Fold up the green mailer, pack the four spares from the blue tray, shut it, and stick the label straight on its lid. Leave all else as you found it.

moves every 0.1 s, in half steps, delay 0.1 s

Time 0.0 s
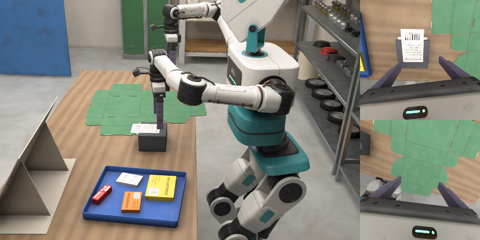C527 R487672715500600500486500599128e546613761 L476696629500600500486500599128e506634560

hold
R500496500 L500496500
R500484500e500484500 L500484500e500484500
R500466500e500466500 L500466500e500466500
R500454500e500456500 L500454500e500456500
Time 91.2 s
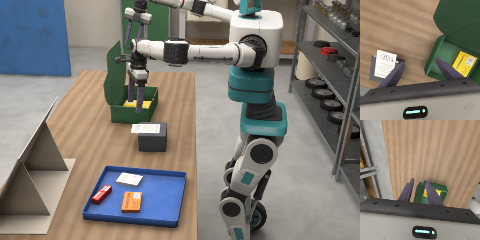C527 R435658760475596493596524488040e521613787 L449694653489599496459499591107e494613592

L505504396498476498500e542496435
L506506394498476498500
L504504393498476500500
L505506396498474500500
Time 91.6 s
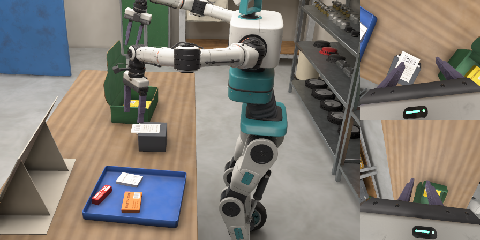C527 R436658760475596493596524488040e521613787 L450694629491599494443500582107e503614577

L505508396498474500500
L504510393498474500500
L506512394498472500500
L505512396498472500500
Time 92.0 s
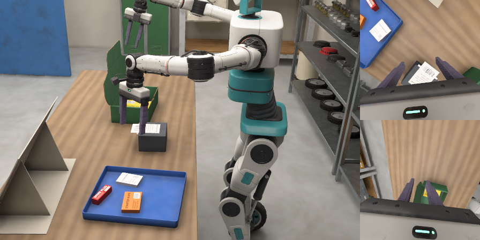C527 R435658760475596493596524488040e521613787 L451696606493599492428500569107e514616565

L505512396498472500500e541504472
L505514396498472502500
L503514395498472502500
L505516396498472502500
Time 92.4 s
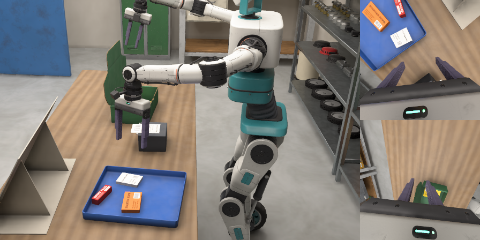C527 R435658760475596493596524488040e521613787 L452699583494599490414500552107e523619559

L505520400498472502500
L504526408496474501500
L502534430498480502500
L502542458498488502500
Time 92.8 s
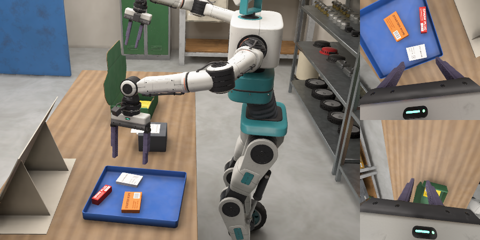C527 R436658760475596493596524488040e521613787 L453703561496599488405500533107e528621556

L501536482
L499518496
hold
hold
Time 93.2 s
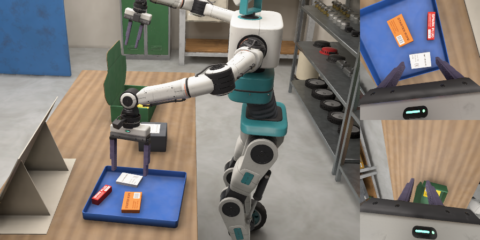C527 R435658760475596493596524488040e521613787 L454710555496599487404500528107e528623556

L500512500500500500489
L498526500
L498534500
L500530500500502500500
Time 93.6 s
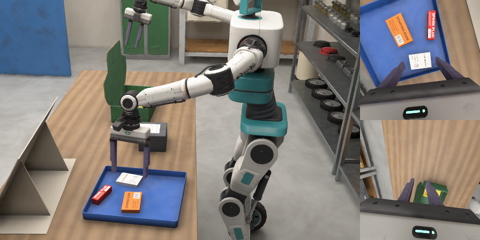C527 R436658760475596493596524488040e521613787 L453713555496599486404500527097e527623556

L502524500
L500516500e494498501
Le496494501
hold
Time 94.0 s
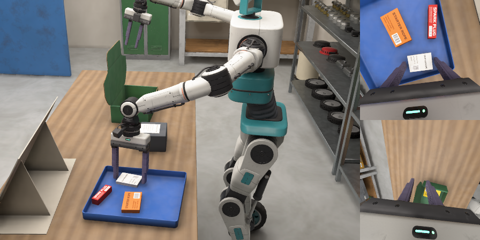C527 R435658760475596493596524488040e521613787 L454719555496599486404500528096e526624557

hold
hold
L500500500500500500477
hold
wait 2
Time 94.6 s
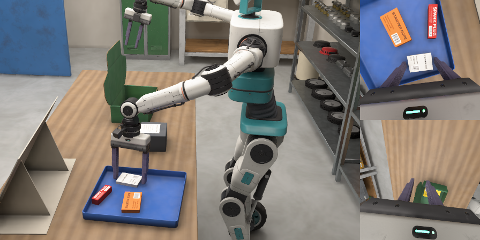C527 R435658760475596493596524488040e521613787 L453719555496599486404500528096e525624557

hold
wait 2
L500500500500500500493
L500494500500500500504
L500482500
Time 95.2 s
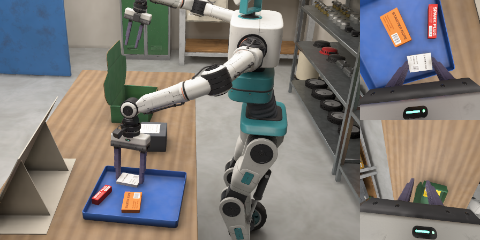C527 R435658760475596493596524488040e521613787 L453719555496599486404500528078e525624557

L499464506
L498446512500502500500
L497440532500510498500
L495444564502520498500
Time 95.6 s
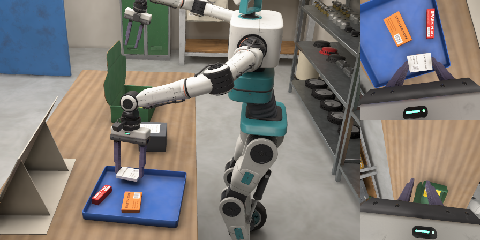C527 R435658760475596493596524488040e521613787 L453711556496599486404500529078e528622556

L491454588502528498500
L490464598502530498500
L491472602503530496500
L493476604502530498500e464482523
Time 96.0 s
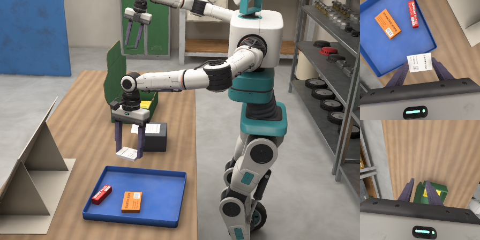C527 R436658760475596493596524488040e521613787 L452701573494599488411500547078e525620557

L495478604502530498500
L493478604502530498500
L493482604502528498500
L495484604502526500500
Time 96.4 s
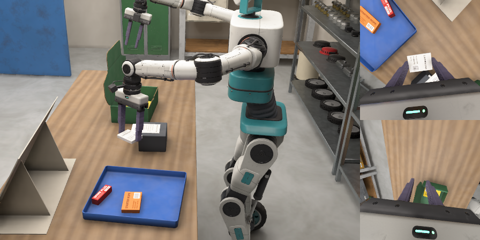C527 R436658760475596493596524488040e521613787 L450696596493599491425501566078e517617563

L497486605502526500500e458486540
L497488605502526500500e454482548
L497490605500524500500
L496492607502524500500
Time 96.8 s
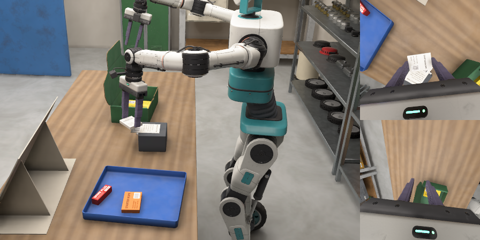C527 R436658760475596493596524488040e521613787 L449692620492599493439501579078e507613572

L496494607502526500500
L499494605502526500500
L499496605502526502500
L497498605502526502500e465492572
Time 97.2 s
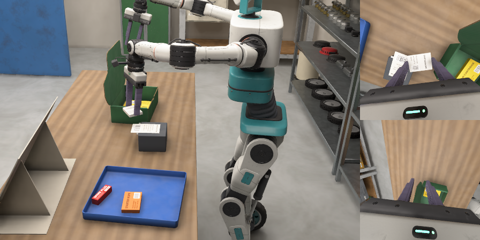C527 R435658760475596493596524488040e521613787 L448691643491599495456500590078e497612586

L496498607502526502500
L496498607500526502500
L499500605500526502500
L499502605502526502500
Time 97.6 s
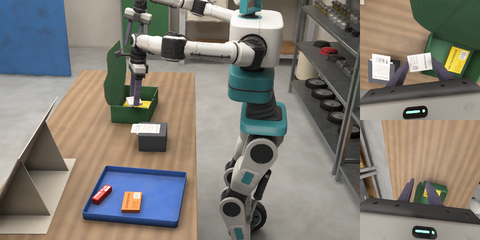C527 R435658760475596493596524488040e521613787 L448690667489599497474500597078e490611603

L498502607502526502500
L498504607500528502500
L499504603500526502500
L497504599501524504500
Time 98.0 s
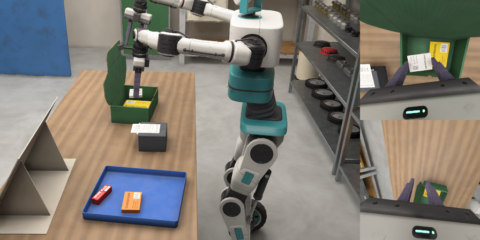C527 R435658760475596493596524488040e521613787 L447691690488599499495500600078e487614623

L498510583501522504500
L497518560502516502500
L499518536502510502500
L500510514
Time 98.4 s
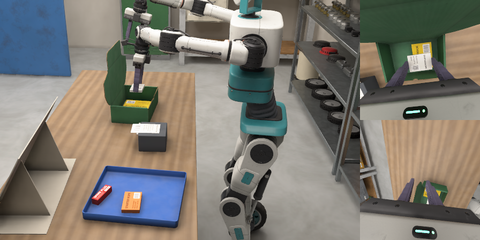C527 R436658760475596493596524488040e521613787 L447693708487599501511500599078e488617640

hold
hold
hold
L496518499
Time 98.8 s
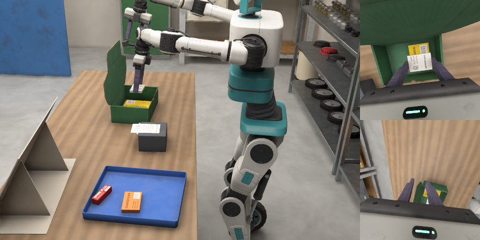C527 R435658760475596493596524488040e521613787 L447695710486599502513500599078e488618641

L494538499
L496554499
L496562501
L498560502
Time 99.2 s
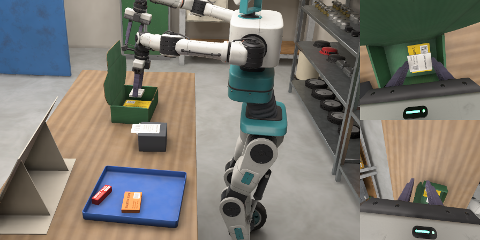C527 R435658760475596493596524488040e521613787 L446702710486599502513500599078e488622642

L500550500
L500536500
L500524500
L500512500
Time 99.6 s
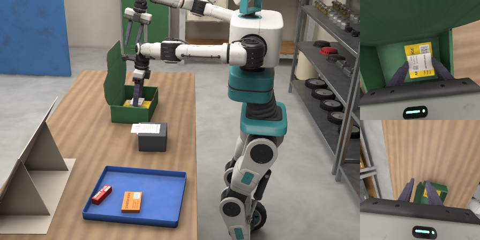C527 R435658760475596493596524488040e521613787 L446713710486599502512500599078e488628644

hold
hold
L500500500
hold
hold
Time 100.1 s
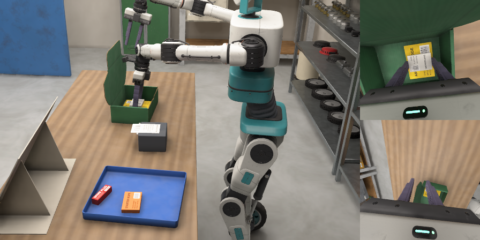C527 R435658760475596493596524488040e521613787 L446714710486599502512500599078e489629644

hold
L500502500500500500514
hold
hold
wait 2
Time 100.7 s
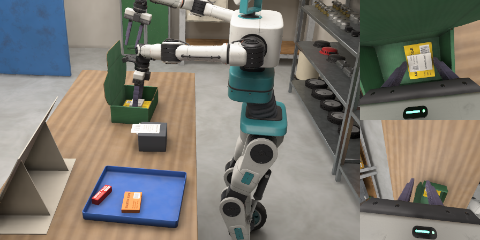C527 R435658760475596493596524488040e521613787 L446714710486599502512500599092e489629644

hold
L500498500
L500486500
L500470500
L500446500
L501426496
